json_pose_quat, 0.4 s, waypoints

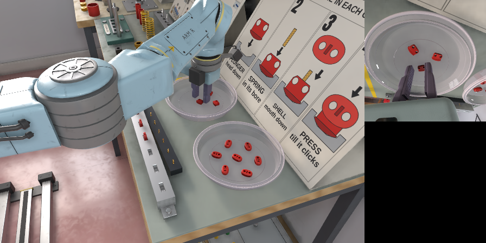R 722 174 20, 0 0 -100, 51 -86 0, 24. Base. Camera 499 -358 445, 22 72 -66, 95 -31 -2
{"arm": {"position": [0.722, 0.174, 0.020], "rotation": [0.000, -0.965, -0.263, -0.001], "gripper": 0.024}, "base": [0.000, 0.000, 0.000]}

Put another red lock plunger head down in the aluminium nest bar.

{"arm": {"position": [0.722, 0.174, 0.016], "rotation": [-0.001, -0.965, -0.262, -0.003]}, "base": [0.000, -0.001, 0.000]}
